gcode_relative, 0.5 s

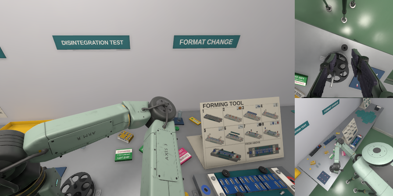R 326 286 109, 0 0 -100, -56 83 0, 39. Base. Camera 245 15 541, 86 14 -49, 16 -99 0

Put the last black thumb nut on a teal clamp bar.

G91 G1 X-3.1 Y1.7 Z-56.5
